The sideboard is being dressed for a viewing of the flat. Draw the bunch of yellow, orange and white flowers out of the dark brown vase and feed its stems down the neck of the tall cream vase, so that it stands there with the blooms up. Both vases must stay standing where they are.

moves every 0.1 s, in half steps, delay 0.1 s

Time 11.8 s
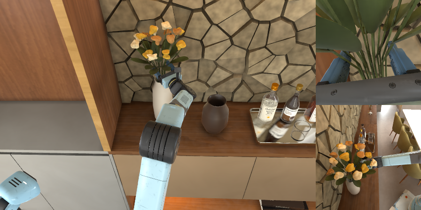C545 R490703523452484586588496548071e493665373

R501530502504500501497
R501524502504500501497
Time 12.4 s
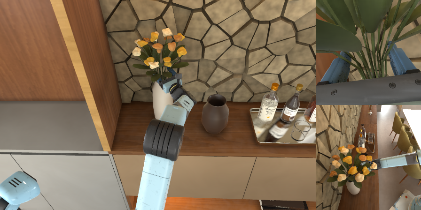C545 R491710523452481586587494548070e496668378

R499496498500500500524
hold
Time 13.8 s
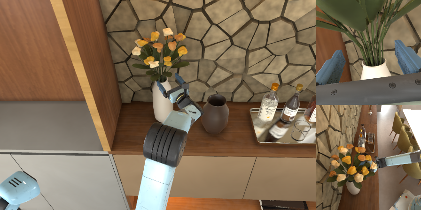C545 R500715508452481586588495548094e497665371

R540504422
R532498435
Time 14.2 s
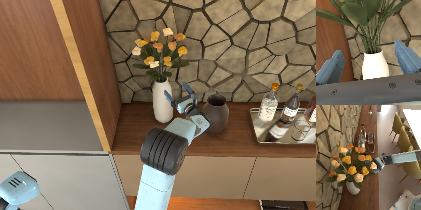C545 R508716493452481586588495548094e496661363

hold
R497498499
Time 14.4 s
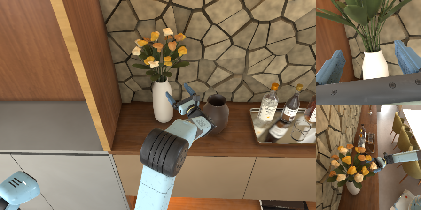C545 R509716491452481586588495548094e496661361

hold
hold
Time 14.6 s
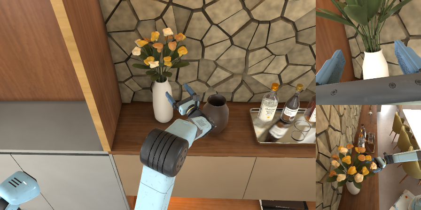C545 R509716491452481586587495548094e496661361

hold
hold
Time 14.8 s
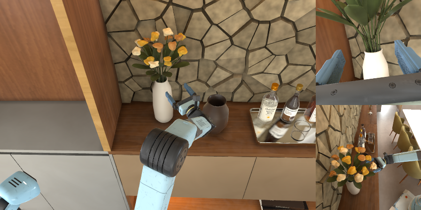C545 R509716491452481586587495548094e496661361

hold
hold
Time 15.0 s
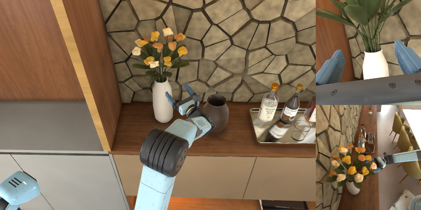C545 R509716491452481586587495548094e496661361

hold
hold
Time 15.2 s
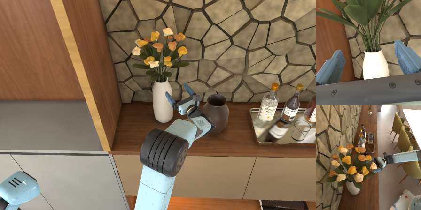C545 R509716491452481586587495548094e496661361

hold
hold
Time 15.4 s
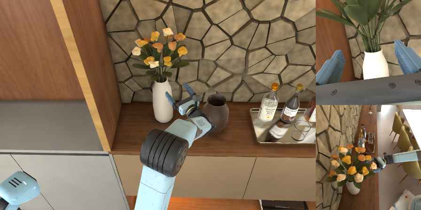C545 R509716491452481586587495548094e496661361

hold
hold
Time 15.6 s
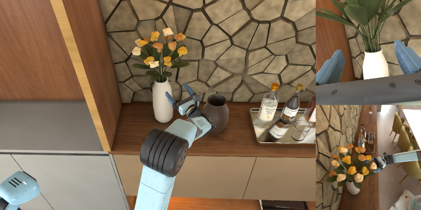C545 R509716491452481586587495548094e496661361

hold
hold
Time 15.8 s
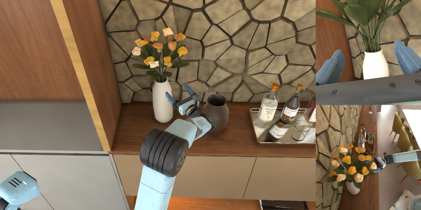C545 R509716491452481586587495548094e496661361

done
